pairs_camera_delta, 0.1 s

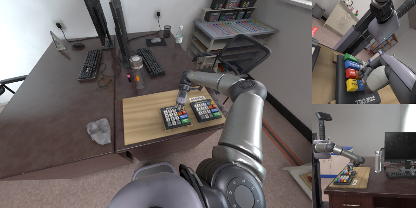R 142 41 601, -6 82 57, -39 51 -77, 0, tips 18 37 67, 14 40 105, 5 36 62, -8 34 56. Base. Camera 572, 0 -57 -82

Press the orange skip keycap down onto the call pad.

position x=+23 y=-10 z=-6 rotation rx=+0.1 ry=+0.0 rz=+0.0 thumb thumb_x=+1 thumb_y=+0 thumb_z=+0 index index_x=+0 index_y=-1 index_z=+0 middle middle_x=+0 middle_y=+0 middle_z=+0 ring ring_x=+0 ring_y=+0 ring_z=+0 | base forward=+0 left=+0 turn_left=+0.0
